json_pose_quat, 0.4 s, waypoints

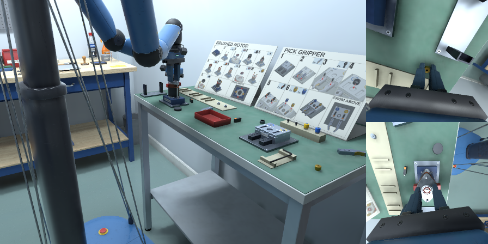R 454 32 119, 0 0 -100, -100 0 0, 30. L 571 165 18, 0 0 -100, 1 100 0, 15. Base. Camera -353 -926 380, 63 69 -36, 74 -67 1
{"right": {"position": [0.454, 0.032, 0.119], "rotation": [0.000, 0.707, -0.707, 0.000], "gripper": 0.030}, "left": {"position": [0.571, 0.165, 0.018], "rotation": [0.001, 0.003, 1.000, 0.000], "gripper": 0.015}, "base": [0.000, 0.000, 0.000]}

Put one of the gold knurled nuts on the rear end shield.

{"right": {"gripper": 0.028}, "left": {"position": [0.572, 0.165, 0.018], "rotation": [0.002, 0.004, 1.000, 0.000], "gripper": 0.009}}
